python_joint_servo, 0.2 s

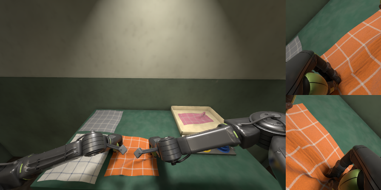R joints 98 29 -111 124 -133 71 -84, 426 -36 814, 1 1 -100, 98 21 2, 0, tips 12 42 120, 21 50 125, 4 62 123, -13 51 121, -28 85 110. L joints 56 51 -64 129 40 -82 60, 436 147 815, 2 -2 -100, -98 19 -2, 0, tips 12 -49 122, 21 -54 126, 4 -57 126, -12 -47 122, -28 -78 109. Torso joints 307. Base. Camera 113 4 1307, 90 3 -44, 4 -100 0
right.servo_j([1.713, 0.500, -1.930, 2.163, -2.328, 1.237, -1.471])
right.gripper.move(0.000)
right.move_thumb(0.012, 0.042, 0.120)
right.move_index(0.021, 0.050, 0.125)
right.move_middle(0.004, 0.062, 0.123)
right.move_ring(-0.013, 0.051, 0.121)
right.move_little(-0.028, 0.085, 0.110)
left.servo_j([0.986, 0.886, -1.119, 2.255, 0.702, -1.423, 1.047])
left.gripper.move(0.000)
left.move_thumb(0.012, -0.049, 0.122)
left.move_index(0.021, -0.054, 0.126)
left.move_middle(0.004, -0.057, 0.126)
left.move_ring(-0.012, -0.047, 0.122)
left.move_little(-0.028, -0.078, 0.109)
torso.move(0.307)
base.move(0.000, 0.000, 0.000)

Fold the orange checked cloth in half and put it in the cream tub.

right.servo_j([1.707, 0.499, -1.936, 2.161, -2.327, 1.236, -1.471])
right.move_thumb(0.020, 0.068, 0.106)
right.move_index(0.018, 0.025, 0.113)
right.move_middle(0.005, 0.055, 0.121)
right.move_ring(-0.013, 0.050, 0.121)
left.servo_j([0.977, 0.885, -1.126, 2.251, 0.703, -1.420, 1.047])
left.move_thumb(0.015, -0.046, 0.124)
left.move_middle(0.004, -0.059, 0.125)
left.move_little(-0.028, -0.073, 0.109)
